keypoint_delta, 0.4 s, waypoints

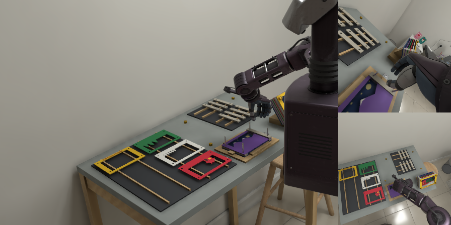R 250 740 1484, -2 100 5, 70 -2 72, 21, tips 12 22 105, 18 56 105, 4 55 105, -11 56 102, -23 57 91. Base. Camera 834, -5 42 91, 99 11 0

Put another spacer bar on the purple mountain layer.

R499490501504500502498500495t501500500i500500500m500500500r500500500l500501500 B500500500
